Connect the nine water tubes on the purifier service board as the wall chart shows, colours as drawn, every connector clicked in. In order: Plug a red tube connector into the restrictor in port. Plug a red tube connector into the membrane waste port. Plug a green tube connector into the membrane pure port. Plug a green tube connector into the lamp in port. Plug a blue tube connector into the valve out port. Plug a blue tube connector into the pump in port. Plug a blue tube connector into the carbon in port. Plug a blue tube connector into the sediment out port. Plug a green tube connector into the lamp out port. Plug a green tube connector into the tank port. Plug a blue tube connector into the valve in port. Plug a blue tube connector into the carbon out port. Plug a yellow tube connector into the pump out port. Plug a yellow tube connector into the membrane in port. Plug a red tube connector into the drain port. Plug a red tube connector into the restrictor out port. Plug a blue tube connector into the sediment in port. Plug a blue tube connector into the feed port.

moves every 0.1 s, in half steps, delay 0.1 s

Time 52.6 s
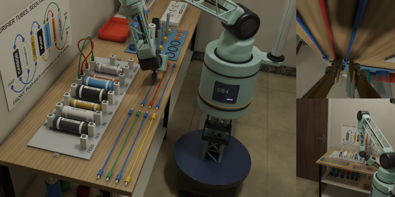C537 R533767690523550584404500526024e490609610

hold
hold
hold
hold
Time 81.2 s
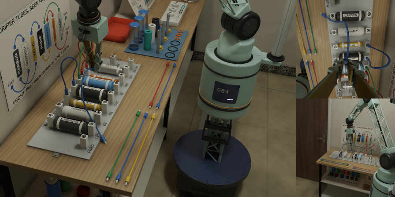C537 R454714589503598519410494543013e534560617

R425532447460506521500
R429534447460506521500
R435536449462504521500
R441538451464504519500
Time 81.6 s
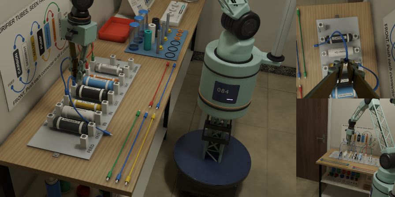C537 R435721576490599490413496550013e528563621

R447540457468506518500
R453538463472504514500
R461538465476502512500
R461544467480502510500
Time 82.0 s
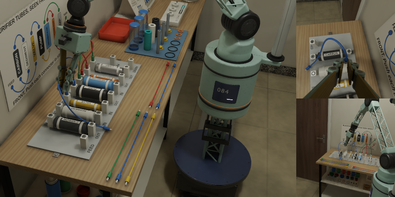C537 R423729566478593471416497554013e520569622

R465548467482504508500
R470548468488502506500
R478544474494500504500
R488532482
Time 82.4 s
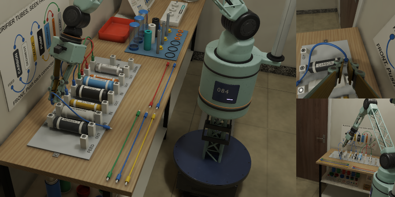C537 R415737561473588462417499555013e512577621

R496522488
R500510492
hold
hold
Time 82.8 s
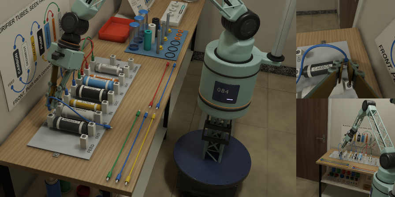C537 R412743557472587460417499555013e509580619

hold
R504510498494500502500
R502516500490500504500
R500518502492500504500
